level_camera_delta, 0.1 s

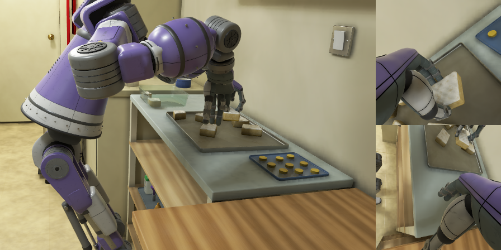R 78 263 932, -7 97 -25, 27 26 93, 96, tips 15 -12 123, 23 106 124, 6 106 125, -10 40 66. L 169 328 1302, 0 100 0, -96 0 -28, 44, tips 15 -16 124, 24 -75 125, 7 -75 125, -10 -42 56. Base. Camera 441, 2 29 96, 100 -7 0

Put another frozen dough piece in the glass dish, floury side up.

R500500501500500500500t500500500i499500500m500500500r500500500 L484501563500498500485t501485498i500507499m500507499r500500500 B500500500
